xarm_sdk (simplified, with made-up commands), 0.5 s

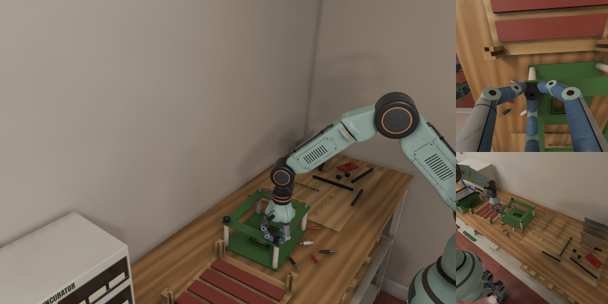R 501 160 953, 0 0 -100, 87 -50 0, 21, tips 0 -18 146, 17 9 146, -16 10 146. Base. Camera 64 1044 1739, 53 -73 -44, -80 -60 2
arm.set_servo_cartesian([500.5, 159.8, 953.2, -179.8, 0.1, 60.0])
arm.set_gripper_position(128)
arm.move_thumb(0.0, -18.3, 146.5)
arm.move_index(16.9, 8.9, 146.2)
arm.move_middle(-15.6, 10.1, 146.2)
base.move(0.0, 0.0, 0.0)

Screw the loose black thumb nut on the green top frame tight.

arm.set_servo_cartesian([501.3, 159.5, 953.2, -180.0, 0.1, -2.6])
arm.set_gripper_position(38)
arm.move_thumb(0.0, -8.0, 142.0)
arm.move_index(2.8, 3.4, 139.7)
arm.move_middle(-2.5, 2.0, 139.2)
base.move(0.0, 0.2, 0.0)
